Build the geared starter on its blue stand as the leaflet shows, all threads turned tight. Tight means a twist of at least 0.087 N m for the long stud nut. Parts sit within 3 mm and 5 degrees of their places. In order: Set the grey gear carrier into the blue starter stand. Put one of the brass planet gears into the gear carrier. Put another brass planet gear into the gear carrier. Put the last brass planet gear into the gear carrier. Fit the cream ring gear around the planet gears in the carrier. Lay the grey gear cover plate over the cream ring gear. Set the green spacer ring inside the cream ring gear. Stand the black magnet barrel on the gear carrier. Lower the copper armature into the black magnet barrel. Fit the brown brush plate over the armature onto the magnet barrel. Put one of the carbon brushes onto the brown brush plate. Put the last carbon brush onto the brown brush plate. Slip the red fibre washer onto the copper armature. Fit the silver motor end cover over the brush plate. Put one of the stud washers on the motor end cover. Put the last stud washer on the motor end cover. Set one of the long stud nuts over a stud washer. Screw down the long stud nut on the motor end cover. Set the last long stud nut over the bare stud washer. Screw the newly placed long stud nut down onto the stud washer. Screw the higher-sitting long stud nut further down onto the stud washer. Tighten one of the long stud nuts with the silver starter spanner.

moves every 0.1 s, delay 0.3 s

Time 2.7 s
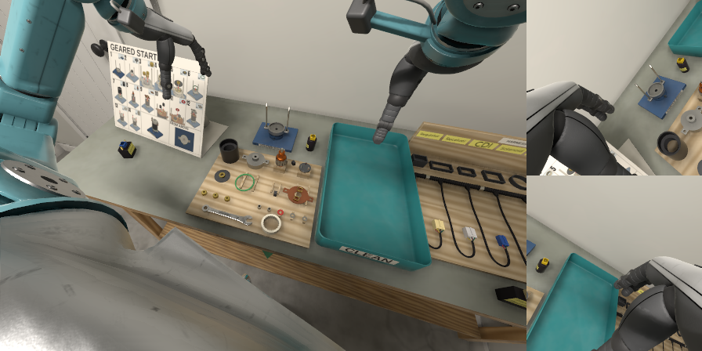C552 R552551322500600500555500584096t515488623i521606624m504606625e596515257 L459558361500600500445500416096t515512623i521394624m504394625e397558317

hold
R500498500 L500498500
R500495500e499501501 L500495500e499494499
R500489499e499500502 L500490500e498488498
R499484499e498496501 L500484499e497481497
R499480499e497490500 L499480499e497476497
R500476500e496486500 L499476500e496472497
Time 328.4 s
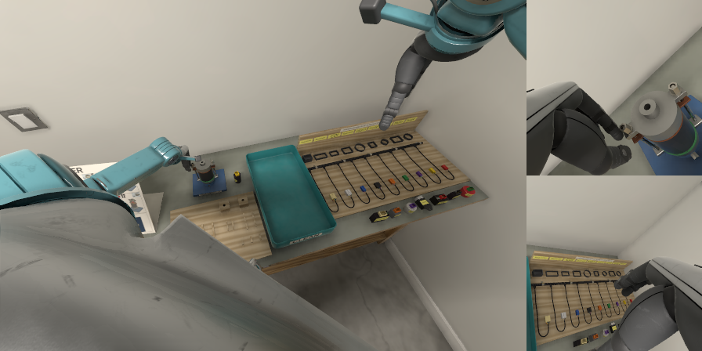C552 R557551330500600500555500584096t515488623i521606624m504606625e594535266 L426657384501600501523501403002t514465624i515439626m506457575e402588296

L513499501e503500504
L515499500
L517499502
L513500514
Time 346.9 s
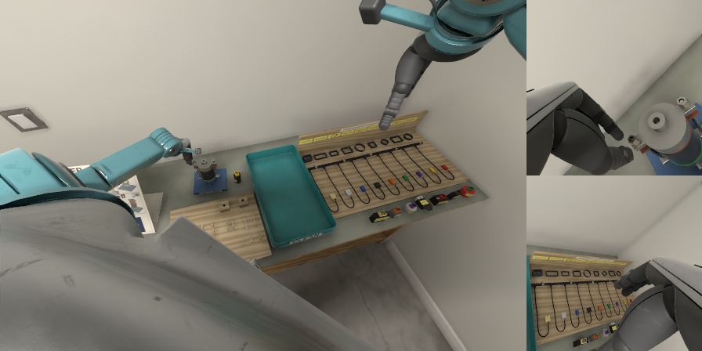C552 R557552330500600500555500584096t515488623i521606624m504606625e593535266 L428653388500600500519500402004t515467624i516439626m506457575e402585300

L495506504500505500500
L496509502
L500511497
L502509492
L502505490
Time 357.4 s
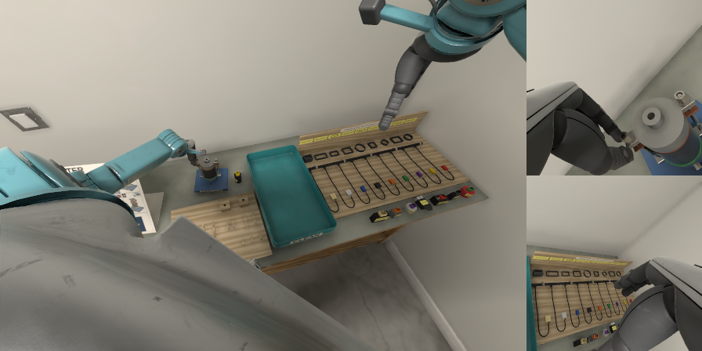C552 R557551330500600500555500584096t515488623i521606624m504606625e594535267 L431657393500600500515500401003t515467625i516441625m506457575e408588305

L491499500
L493501503
L493501505
L494498501
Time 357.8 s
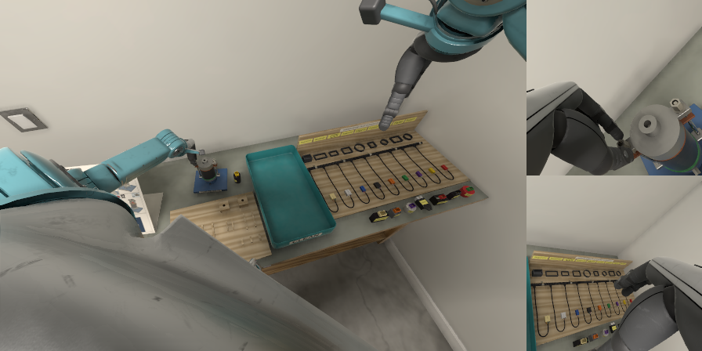C552 R557552330500600500555500584096t515488623i521606624m504606625e594535266 L429657392501600500514500401004t515468625i516440625m506457575e406586304

L495495495
L501491491
L508488492
L509489495
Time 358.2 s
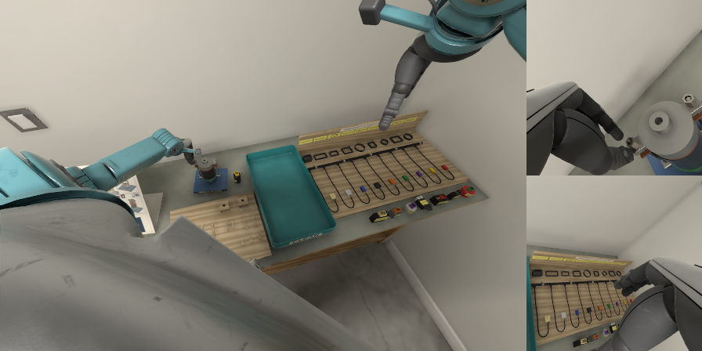C552 R557552330500600500555500584096t515488623i521606624m504606625e593535266 L426657393500600500514500401004t515467625i516440625m506457575e404585304

L505494499
hold
hold
hold
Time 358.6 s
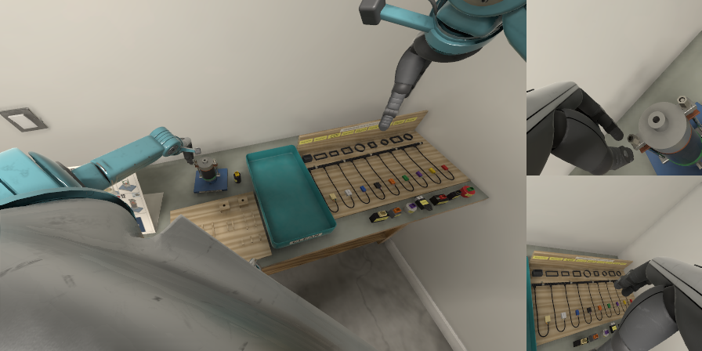C552 R557552330500600500555500584096t515488623i521606624m504606625e594535266 L428653390500600500514500401004t515467625i516440625m506457575e401583302

L503500500500505500500t500501500i500498500
L506500501500509500500
L508500501500514500500
L511500502500517500500
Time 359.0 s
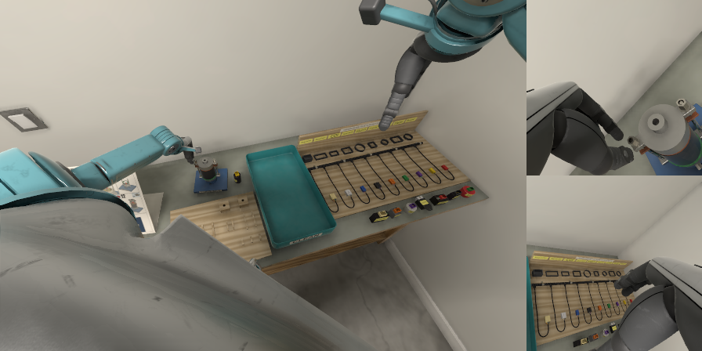C552 R557552330500600500555500584096t515488623i521606624m504606625e594535266 L428653390500600500514500401004t515467625i516440625m506457575e402583302

L512500502500519500500
L513500502500520500500
L513500503500520500500
L513500503500519500500
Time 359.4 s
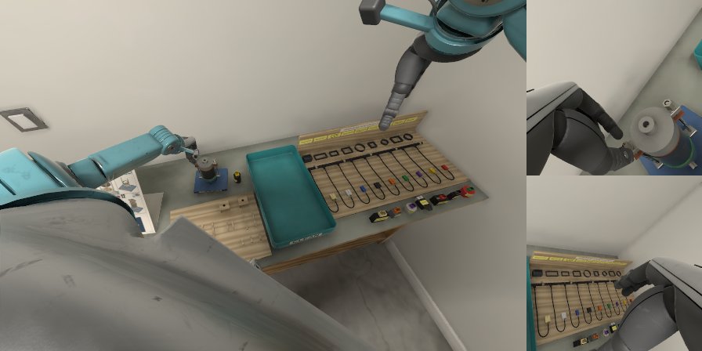C552 R557552330500600500555500584096t515488623i521606624m504606625e594535266 L432653390500600500496500400006t515468625i516438625m506457575e400580304

L512500502500519499500
L512500502500520499500
L513500502500520500500
L513500502500520500500
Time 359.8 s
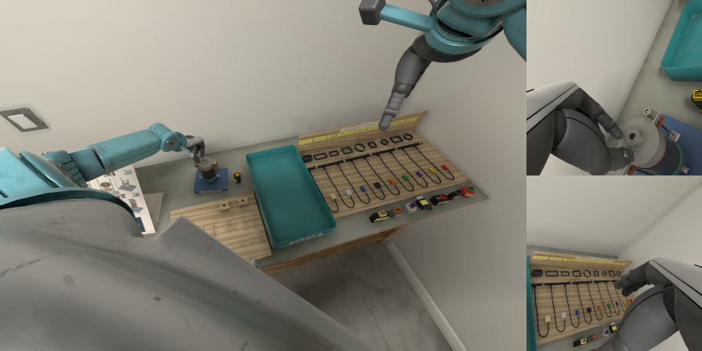C552 R557552330500600500555500584096t515488623i521606624m504606625e594535266 L437653391500600500468500405006t515468625i516438625m506457575e400576309

L513500502500520500500
L513500502500520500500
L513500502500520500500
L512501502500519500500
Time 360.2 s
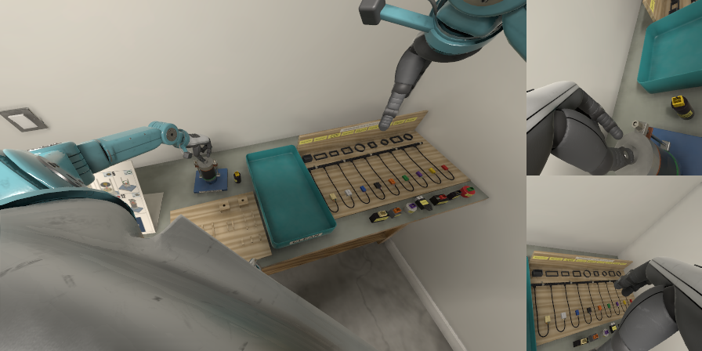C552 R557552330500600500555500584096t515488623i521606624m504606625e594535266 L442653392500600500443500418006t515468625i516438625m506457575e403575313

L510501502500515500500
L507500501500511500500
L504500500500506501500
hold
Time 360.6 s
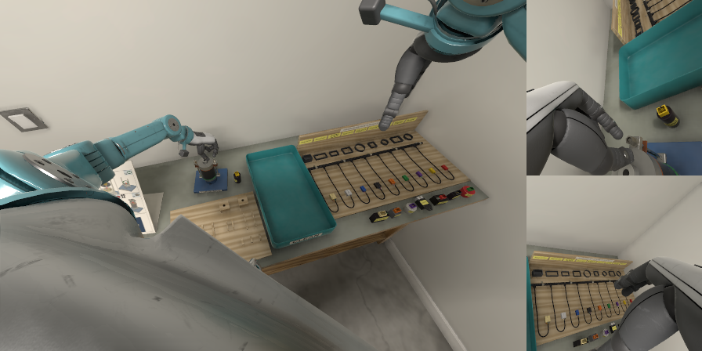C552 R557552330500600500555500584096t515488623i521606624m504606625e594535266 L448653393501600500422500437006t515468625i516438625m506457575e410579316

hold
hold
L500501500500497500500
L500502500500493500500
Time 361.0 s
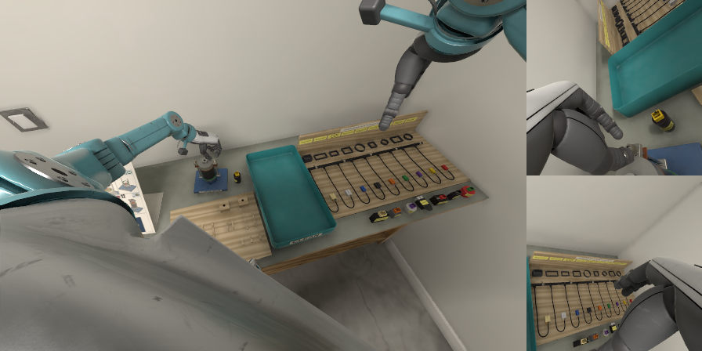C552 R557552330500600500555500584096t515488623i521606624m504606625e594535266 L450653394500600500416500445006t515468625i516438625m506457575e413580318

L500503500500490500500
L499504500500488499500
L499504500500488499500
L500504500500488500500
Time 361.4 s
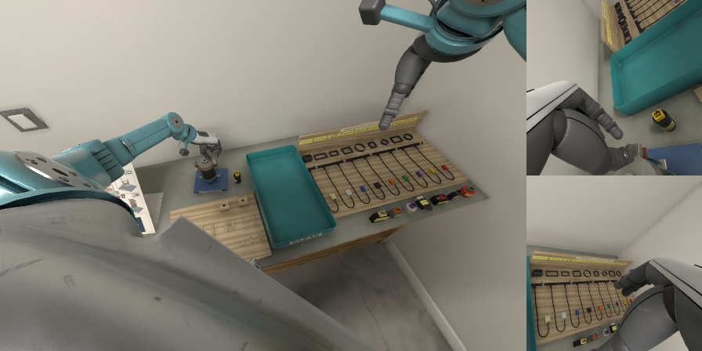C552 R557552330500600500555500584096t515488623i521606624m504606625e594535266 L450654393500600500419500442006t515468625i516438625m506457575e412580318

L500506500500491500500
L500508500500495500500
L500507500500498500500
hold
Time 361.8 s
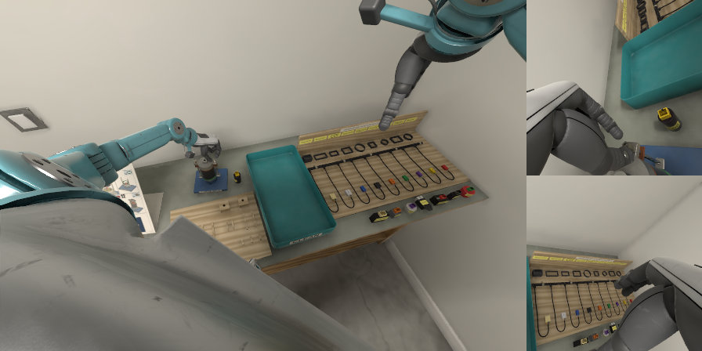C552 R557552330500600500555500584096t515488623i521606624m504606625e594535266 L450655394501600499430500429006t515468625i516438625m506457575e410580316

hold
hold
Lt500494500i500504501
hold
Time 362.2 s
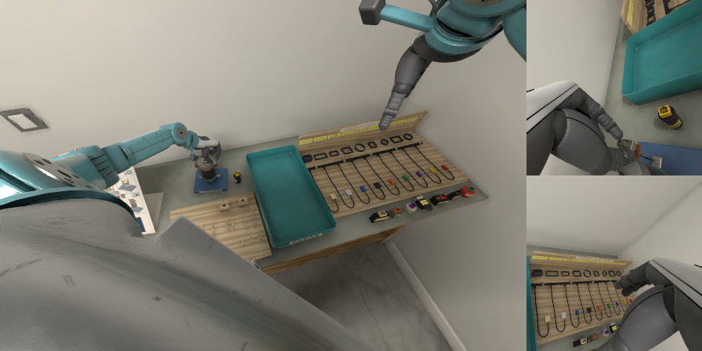C552 R557552330500600500555500584096t515488623i521606624m504606625e594535266 L450658394501600500434500425006t515468625i516438625m506457575e411581315

Lt500494500i500505500
Lt500499499i501508499
Lt500498499i501506499
Lt500493498i501507498m500500499
Lt501487496i502511496m500500497
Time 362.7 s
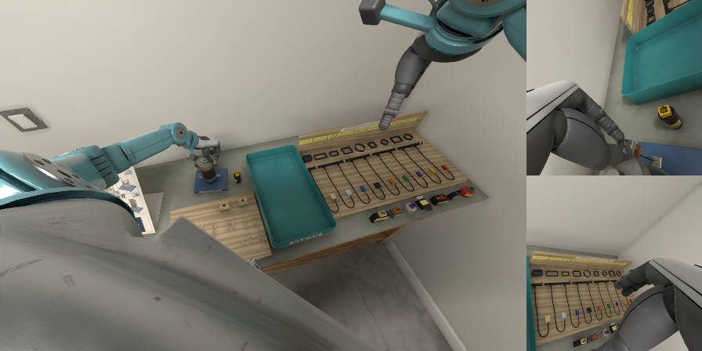C552 R557552330500600500555500584096t515488623i521606624m504606625e594535266 L450658394501600500433500425000t515464625i516442626m506457575e411581315

Lt501484495i502513495
Lm500500497
Li502514495m500500497
Lm500500497
Lm500500497
hold
Lm500500497
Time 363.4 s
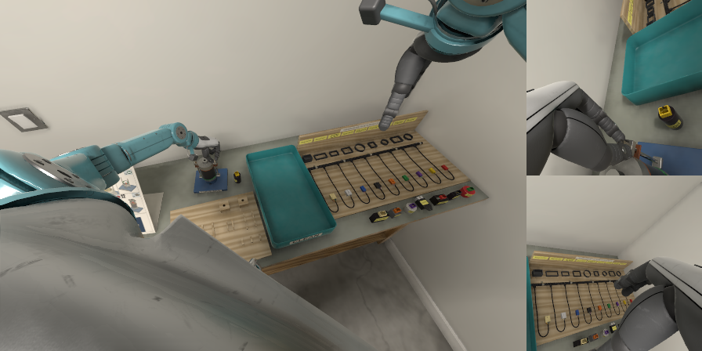C552 R557552330500600500555500584096t515488623i521606624m504606625e594535266 L450658394501600500433500425000t515463625i516444626m506456570e411581315

hold
L500500500500499500500
L500500500500496500500m500500497
L500500500500491500500
L500500500500486500500
L500500500500483500500t502486495m500499498
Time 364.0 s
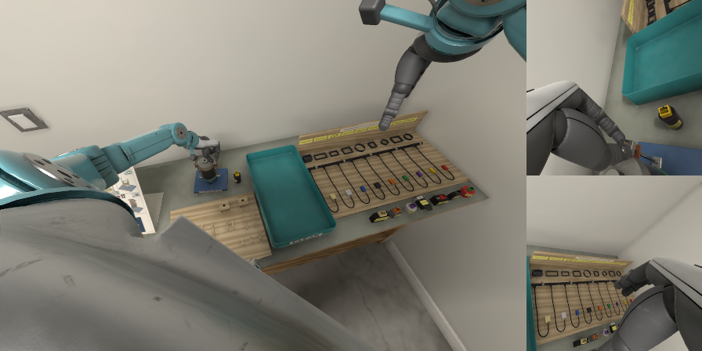C552 R557552330500600500555500584096t515488623i521606624m504606625e594535266 L450658394501600500434500424000t515463625i516444626m506456566e411581315

L500500500500481500500
L500500500500480500500
L500500500500480500500
L500500500500480500500
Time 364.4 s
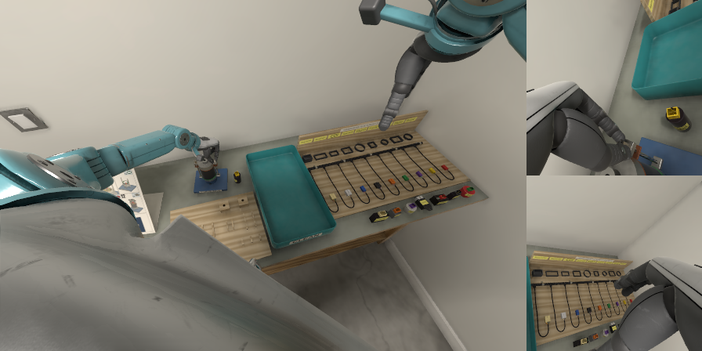C552 R557552330500600500555500584096t515488623i521606624m504606625e594535266 L450658394501600500451500413000t514463624i516444626m506456563e409580314

L500500500500480500500
L500500500500480500500
L500500500500480501500
L500500500500480501500
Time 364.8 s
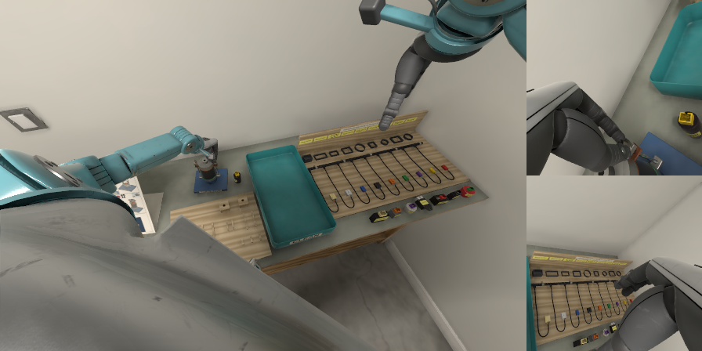C552 R557552330500600500555500584096t515488623i521606624m504606625e594535266 L450658394501600500478500403000t514463624i516444626m506455563e409584311

L500500500500480500500
L500500500500480500500t504486496
L500500500500480500500
L500500500500480500500
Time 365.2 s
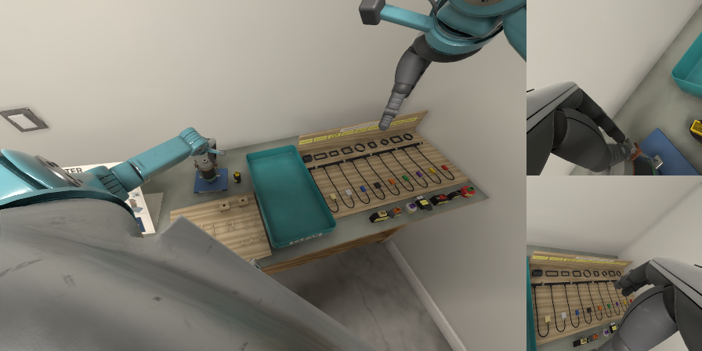C552 R557552330500600500555500584096t515488623i521606624m504606625e594535266 L450658394500600500506500400000t514463624i516444626m506455563e414590308

L500500500500480500500
L500500499500481501500
L500500499500481501500
L500500500500480500500
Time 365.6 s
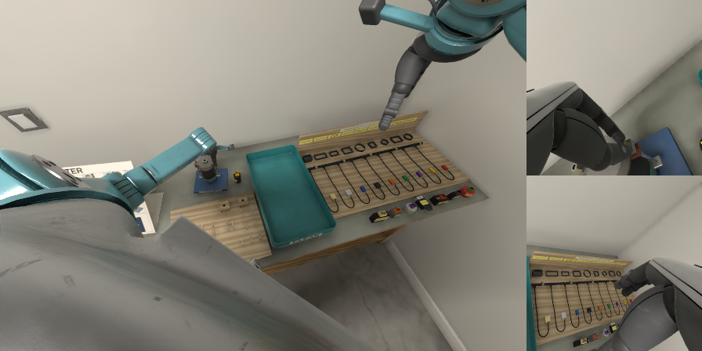C552 R557552330500600500555500584096t515488623i521606624m504606625e594535266 L450658394501600500535500406000t515463625i516444626m506455563e420594308

L500500500500480500500
L500500499500482500500
L500500500500485500500
L500500500500489500500
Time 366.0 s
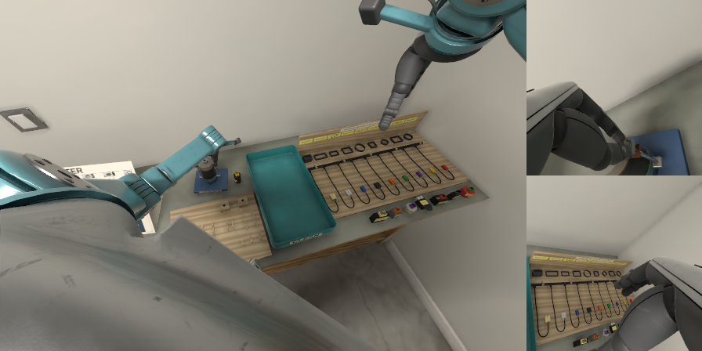C552 R557552330500600500555500584096t515488623i521606624m504606625e594535266 L449657394501600501560500420000t515463625i516444626m506455563e428597309

L500500499500494501500
hold
hold
Lt502489496i502511496
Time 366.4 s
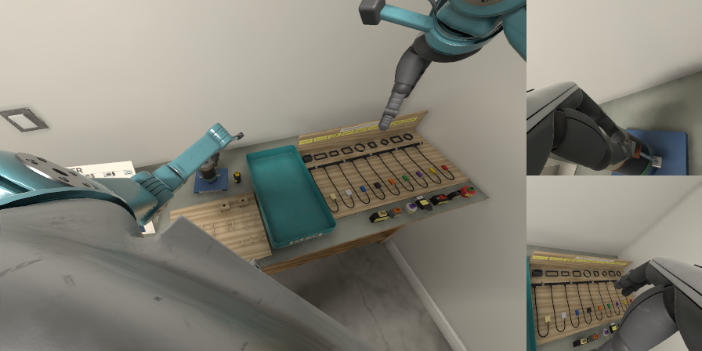C552 R557552330500600500555500584096t515488623i521606624m504606625e594535266 L449657393501600501574500433000t516463625i516444626m506455563e435598311

Lt501496499i501504499
Lt500501500i500499500
Lt500502500i500499500
Lt500502500i499498500
Lt500502500
Lt500504500i499496499
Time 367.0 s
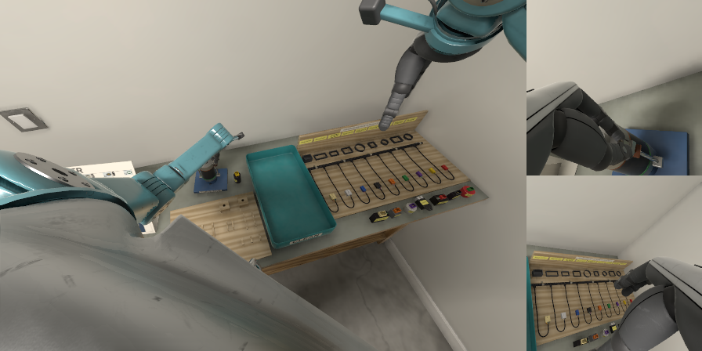C552 R557552330500600500555500584096t515488623i521606624m504606625e594535266 L449657393500600501575501434001t516464625i516442626m506455563e435598311

Lt500503500
Lm500500501
Lt500500499i500499500m500501505
Lt500499500i500501500m500501504
Lm500501507
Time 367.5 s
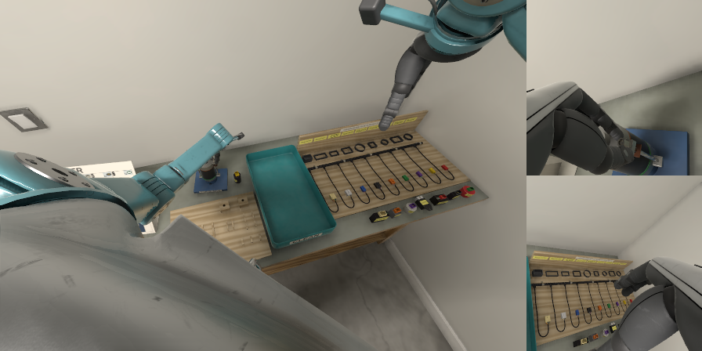C552 R557552330500600500555500584096t515488623i521606624m504606625e594535266 L449658393500600501575501434006t516468625i515439626m506455563e435598311

Li500502500
L500495501
L500491501m500499503e494497503
L500489500m500500502e493497502
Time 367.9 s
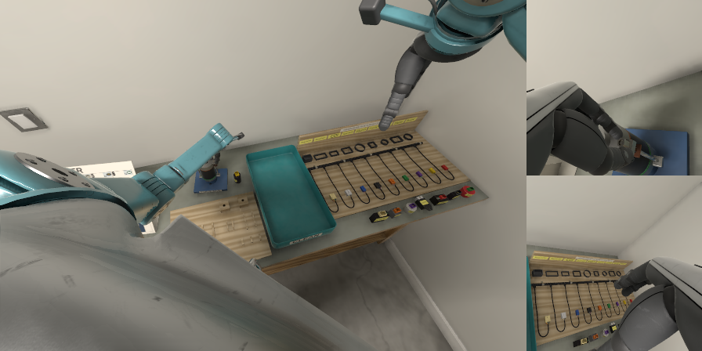C552 R557552330500600500555500584096t515488623i521606624m504606625e594535266 L449657393500600501575501434005t516468625i515438626m507456567e435598311

L500490500m500500502
L500493500m500500502
L500497500
hold
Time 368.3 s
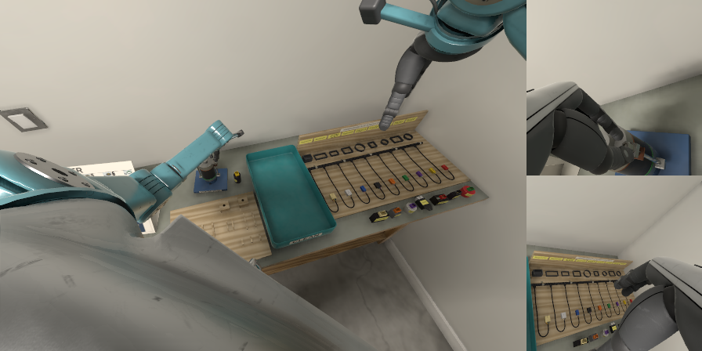C552 R557552330500600500555500584096t515488623i521606624m504606625e594535266 L449654393500600501575501434005t516467625i515439626m507456572e434597312

hold
hold
L497501500500503500500
L493501499500507500500
L489500499500512499500
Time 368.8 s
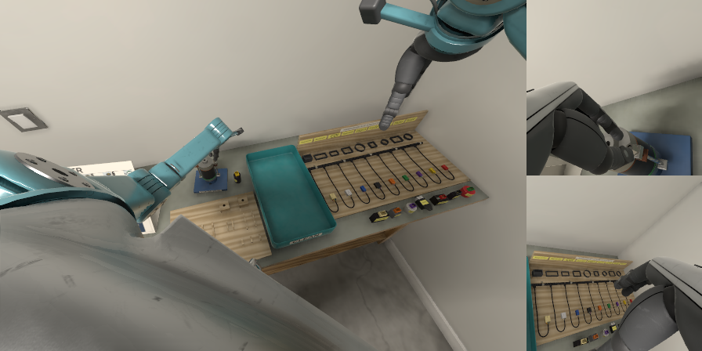C552 R557552330500600500555500584096t515488623i521606624m504606625e594535266 L449653393500600501575501434005t516468625i515439626m507456574e433597312

L486500499499516499500
L484500499499517500500
L484500499500517500500
L484500498500518500500
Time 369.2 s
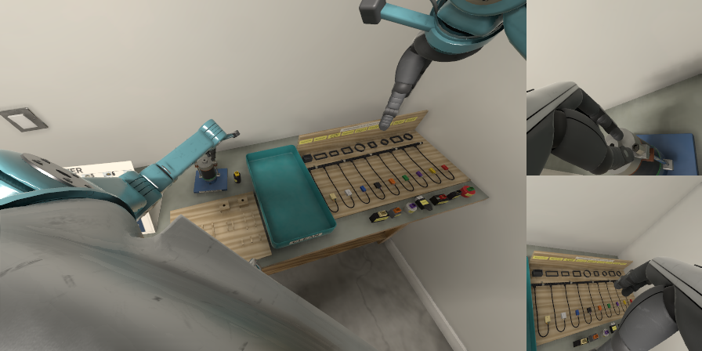C552 R557552330500600500555500584096t515488623i521606624m504606625e593535266 L446653393500600501566500425005t516468625i515439626m507456574e428597310

L484500498500518500500
L484500498500518500500
L484500499500517500500
L485500499500517499500
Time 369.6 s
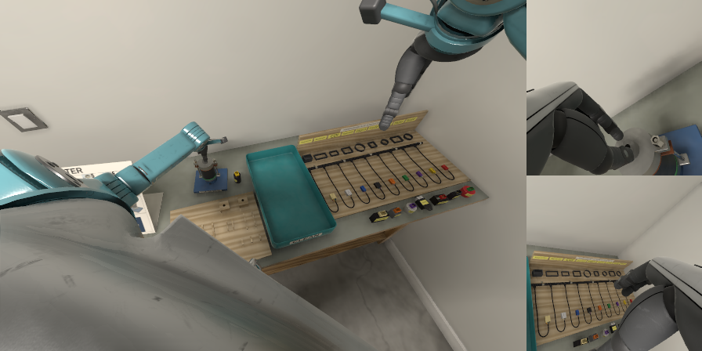C552 R557552330500600500555500584096t515488623i521606624m504606625e594535266 L439653392500600500545500410005t516468625i515439626m507456574e417594307

L485500499500516499500
L488500499500513500500
L491500500500509500500
L496500500500505500500
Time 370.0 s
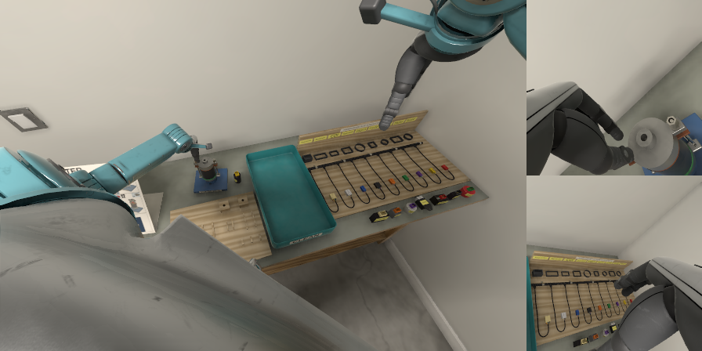C552 R557552330500600500555500584096t515488623i521606624m504606625e594535266 L433653392500600500521500402005t516468625i515439626m507456574e408588304

hold
hold
L494503499
L488505498
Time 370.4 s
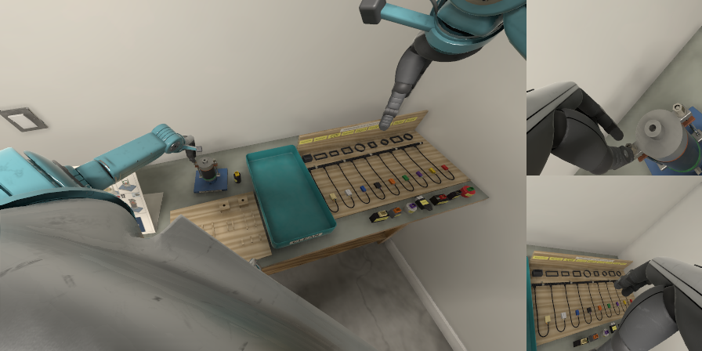C552 R557552330500600500555500584096t515488623i521606624m504606625e594535266 L430653392500600500509500400005t516468625i515439626m507456574e403584304

L490509497
L497511495
L502509492
L503504491
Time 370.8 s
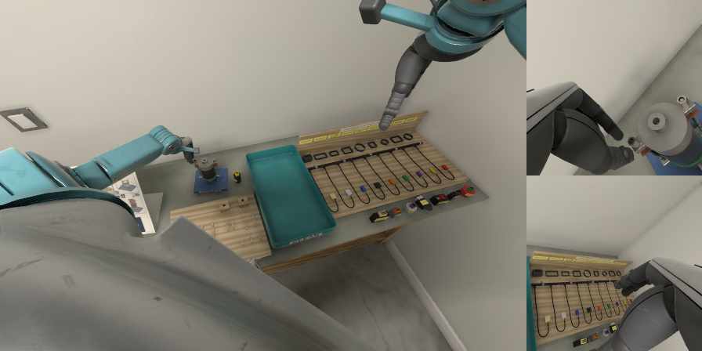C552 R557552330500600500555500584096t515488623i521606624m504606625e594535266 L427654391500600500510500400005t516468625i515439626m507456574e402583303

L504501496
L506501502
L507501505
L509500505
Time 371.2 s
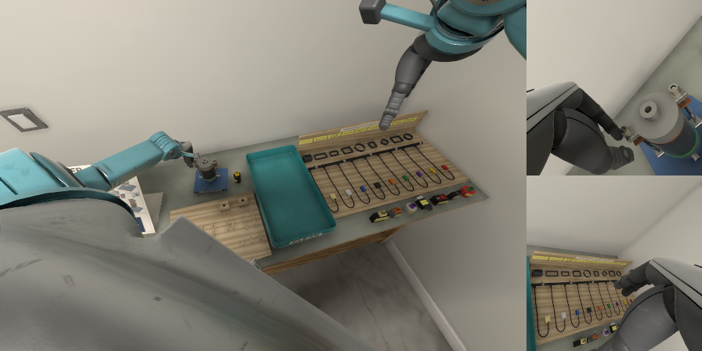C552 R557552330500600500555500584096t515488623i521606624m504606625e593535266 L427657388500600500510500400005t516468625i515439626m507456574e402585301

L511500502
L511500499
L509500495i501504499
L507500496i501505499
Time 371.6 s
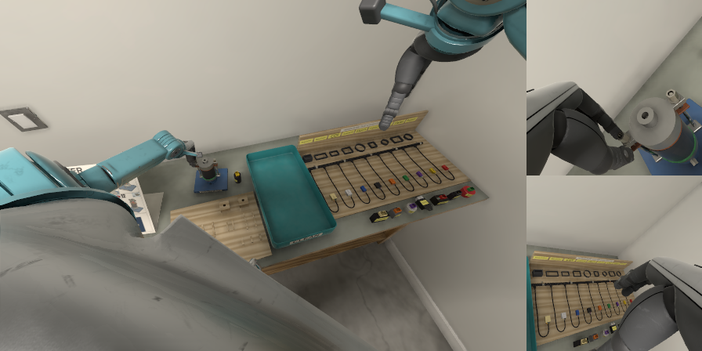C552 R557552330500600500555500584096t515488623i521606624m504606625e594535266 L430657390500600500510500400006t516468625i515437626m507456574e404586302

L503501510i501505498
L499500523i500503499
L496499518i499500500
L495499504i499498501
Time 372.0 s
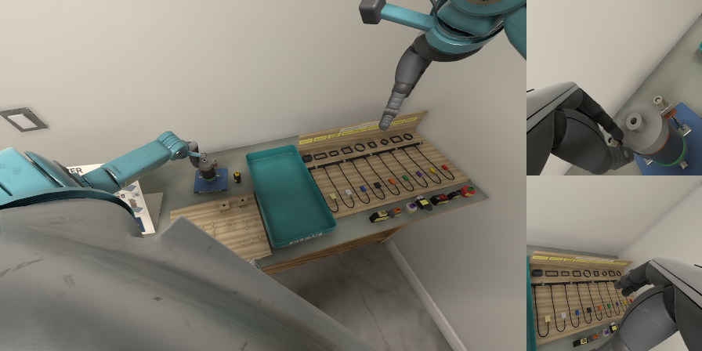C552 R557552330500600500555500584096t515488623i521606624m504606625e594535266 L433657389500600500510500400004t516468625i516440626m507456574e405587302

L493499497t501496499
L492500497t500495498i500499500e493494499
L491500499t498495498e494494500
L491500502
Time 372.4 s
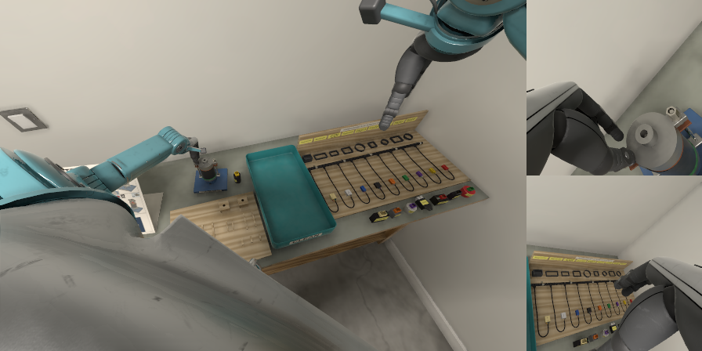C552 R557552330500600500555500584096t515488623i521606624m504606625e593535266 L432657394500600499510499400007t516470625i516440625m507456574e408587306

L489500504t495495498
L489499504t494493498
L493499491t494491498
L500499479t497491498
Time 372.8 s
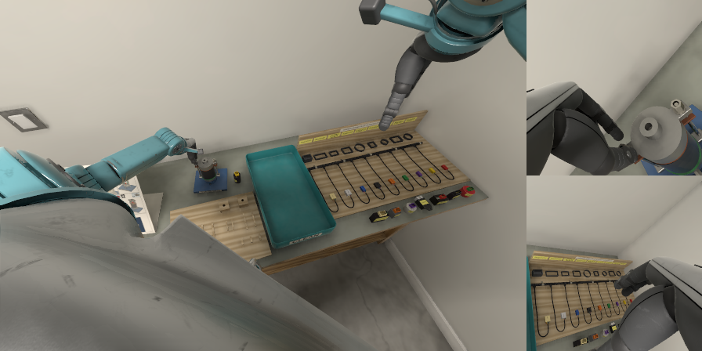C552 R557552330500600500555500584096t515488623i521606624m504606625e593535266 L429658394501600499510499400008t519471625i516440625m507456574e406585306

L504500482t500499500
L506499496t502502501
L508500504t503504501
L509501505t502503501
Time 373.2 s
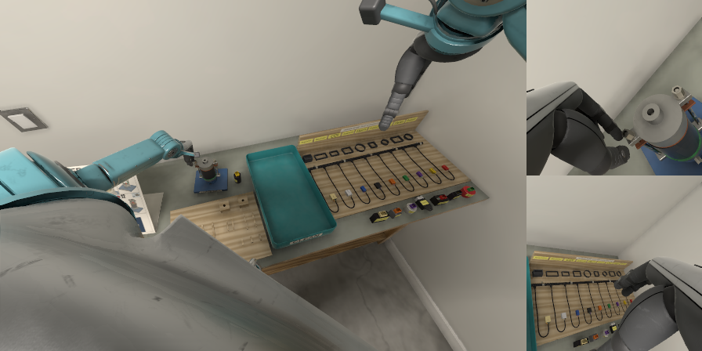C552 R557552330500600500555500584096t515488623i521606624m504606625e594535266 L428658389500600500510500400000t513463623i516440625m507456574e403584302

L511501502
L510500498
L510500495i501504499
L508500496i501505499
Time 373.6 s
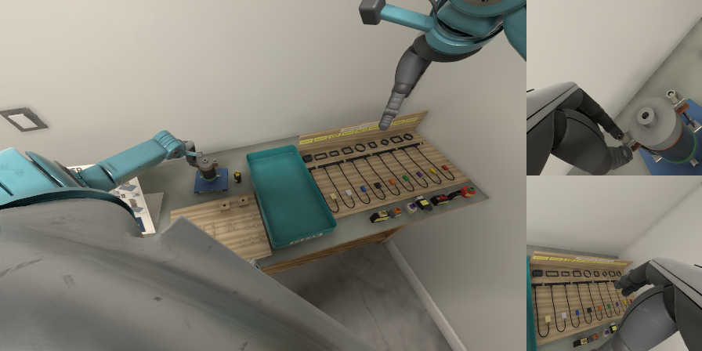C552 R557552330500600500555500584096t515488623i521606624m504606625e594535266 L430658390500600500510500400005t515466624i515437626m507456574e404585302

L503501510i500505499
L499500524i500502500
L496500518i500499500
L494500503
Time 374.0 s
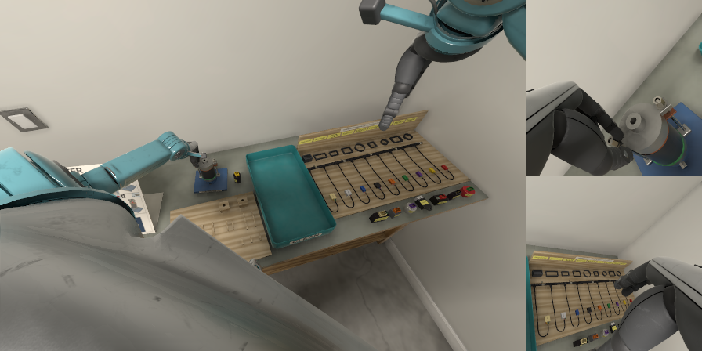C552 R557552330500600500555500584096t515488623i521606624m504606625e594535266 L433658389500600500510500400004t515467624i516440625m507456574e405586302

L493500495
L492500495t498500500
L491500498
L490500502t495500500
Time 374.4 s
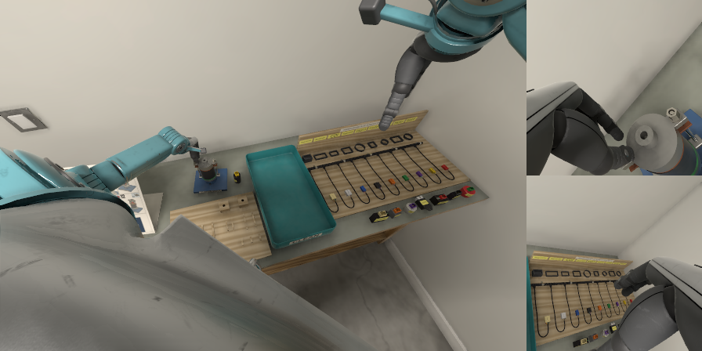C552 R557552330500600500555500584096t515488623i521606624m504606625e593535266 L432658394500600500510500400003t518467624i516440625m507456574e407586306

L488500504t494499500
L489500503t493496499
L494499491t494493498
L500500478t497494498
